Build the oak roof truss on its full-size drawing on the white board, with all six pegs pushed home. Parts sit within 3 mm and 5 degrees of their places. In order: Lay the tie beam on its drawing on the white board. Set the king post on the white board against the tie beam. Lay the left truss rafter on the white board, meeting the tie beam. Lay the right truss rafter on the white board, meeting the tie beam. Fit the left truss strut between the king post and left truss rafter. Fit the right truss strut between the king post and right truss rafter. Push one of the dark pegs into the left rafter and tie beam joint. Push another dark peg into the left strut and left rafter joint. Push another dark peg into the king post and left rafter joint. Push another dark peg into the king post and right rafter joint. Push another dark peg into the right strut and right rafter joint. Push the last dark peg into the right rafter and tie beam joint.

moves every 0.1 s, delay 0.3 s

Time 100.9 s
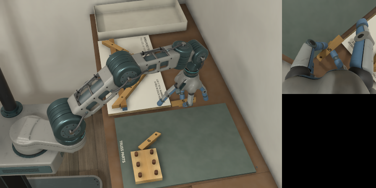C548 R534757481491600498476500597016t500482656i605500653m500517657r401500655e477683450

R466498543502485498500
R466500544501485498500
R466500543501484498500
R465500543501484499500
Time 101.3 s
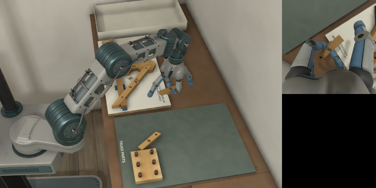C548 R521755498494600499456499590016t500482656i600500655m500517657r402500656e468678456

R466499543500484501500
R466500544499484503500
R467500544499485505500
R467501543499486506500
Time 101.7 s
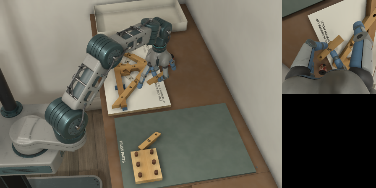C548 R507755517497600499437499578016t500482656i598500655m500517657r402500656e461676465

R467501543499485506500
R466502543499485506500
R466503543500485505500
R468504542501485505500
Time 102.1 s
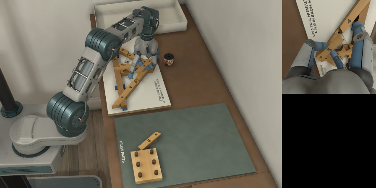C548 R493755535492600497421496562016t500482656i598500656m500517657r402500656e459679478

R472506535501487504500
R478508527501490502500
R488509515501494501500
R497509505
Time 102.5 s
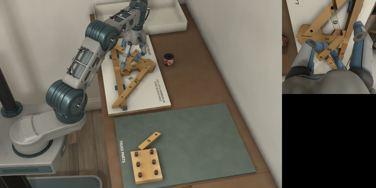C548 R478756553485599493410490543016t500482656i598500656m500517657r402500656e455683497

R500508501
R500505500
R499503500
hold
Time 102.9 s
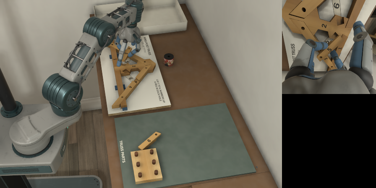C548 R472760561484598492407487533016t500482656i598500656m500517657r402500656e452686504

R501501499
hold
hold
hold
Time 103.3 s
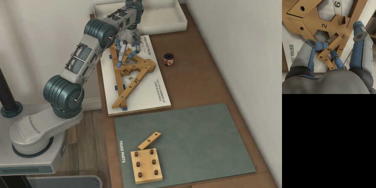C548 R472762561484598493407487534016t500482656i598500656m500517657r402500656e453687504

R500505500
R500510499
R500510499
R501506500
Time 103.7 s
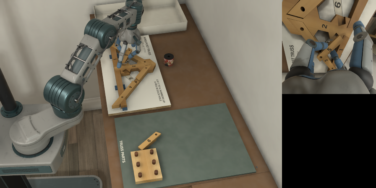C548 R472762561484598493407487534016t500482656i598500656m500517657r402500656e453687503

R501503500499500500500
R503501499499501500500
R502501501499502500500i499500500m500476485
R501501502
